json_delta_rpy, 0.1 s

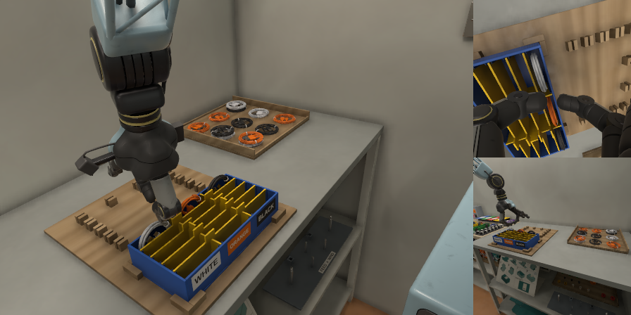R 592 232 977, 18 -6 -98, 97 -18 19, 12, tips 0 -19 158, 30 119 162, 0 17 161, -30 122 159. Base. Camera 136 476 1339, 62 -62 -49, -73 -68 -5

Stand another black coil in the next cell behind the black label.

{"arm": {"position": {"x": 5.6, "y": -7.5, "z": 1.2}, "rotation": {"roll": -0.3, "pitch": 0.3, "yaw": -4.1}}}
